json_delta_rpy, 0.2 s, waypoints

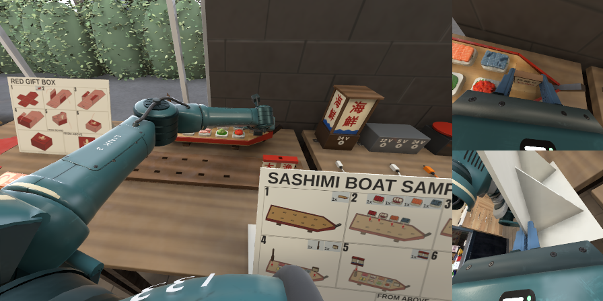R 337 -363 907, -47 77 -44, 83 21 -51, 3. L 729 117 841, 75 19 -64, 24 -97 0, 49. Base. Head 20 40. Camera 109 29 1218, 73 26 -64, 34 -94 0

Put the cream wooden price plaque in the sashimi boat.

{"right": {"position": {"x": -0.1, "y": 0.1, "z": 0.5}, "rotation": {"roll": 0.4, "pitch": 0.2, "yaw": 0.0}, "grip": 0.00}, "left": {"position": {"x": 0.9, "y": 0.4, "z": -1.0}, "grip": 0.55}, "base": {"forward": -0.1, "left": 0.0, "turn_left": 0.0}, "head": {"pan": -0.1, "tilt": 0.0}}
